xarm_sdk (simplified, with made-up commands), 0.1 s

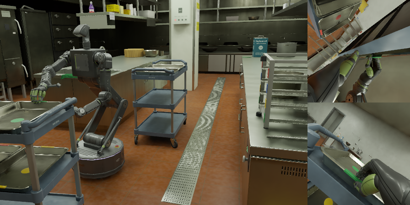R 689 205 883, 51 35 -78, 64 45 62, 0, tips 17 38 121, 21 52 125, 3 50 123, -13 48 122, -28 50 109. L 560 187 867, 37 -20 90, -80 43 43, 27, tips 55 -104 75, 26 -139 102, 5 -153 102, -18 -145 97, -40 -122 85. Base. Camera 1691 1741 1314, -82 -52 -26, -53 85 -2
right.set_servo_cartesian([688.7, 205.1, 883.4, 141.4, 0.5, 125.1])
right.set_gripper_position(0)
right.move_thumb(17.0, 38.0, 121.4)
right.move_index(21.0, 51.8, 125.3)
right.move_middle(3.1, 49.8, 122.9)
right.move_ring(-12.6, 47.7, 121.6)
right.move_little(-27.9, 49.7, 109.1)
left.set_servo_cartesian([560.2, 187.1, 867.4, 25.3, -0.2, 61.7])
left.set_gripper_position(242)
left.move_thumb(55.2, -103.6, 74.5)
left.move_index(26.1, -139.0, 102.4)
left.move_middle(4.7, -153.0, 102.2)
left.move_ring(-17.6, -145.2, 97.4)
left.move_little(-40.1, -122.3, 84.9)
base.move(0.0, 0.0, 0.0)

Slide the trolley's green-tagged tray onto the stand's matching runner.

right.set_servo_cartesian([685.6, 203.8, 890.7, 142.0, 0.5, 125.1])
right.move_thumb(19.9, 69.0, 104.4)
right.move_index(18.2, 25.0, 109.6)
right.move_middle(4.7, 41.4, 117.5)
right.move_ring(-11.5, 41.6, 117.8)
left.set_servo_cartesian([560.1, 186.9, 867.4, 25.3, -0.2, 61.7])
left.set_gripper_position(253)
left.move_index(26.4, -143.9, 96.3)
left.move_middle(4.8, -153.1, 102.0)
left.move_ring(-17.4, -144.4, 97.2)
left.move_little(-40.2, -122.3, 84.9)
base.move(0.1, 0.0, 0.0)
